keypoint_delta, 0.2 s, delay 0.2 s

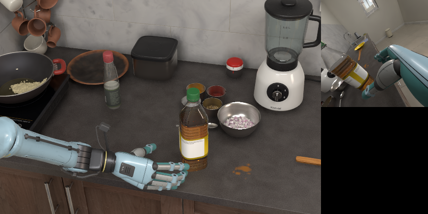R -27 1057 1120, 67 38 63, 68 0 -73, 114, tips 17 -10 148, 25 121 149, 4 121 149, -15 122 145, -33 121 123. Camera 2005, -3 61 79, 100 4 0

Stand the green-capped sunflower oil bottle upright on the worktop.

R532512529507500493492500509t500507500i500496500m500495500r500496499l500495502
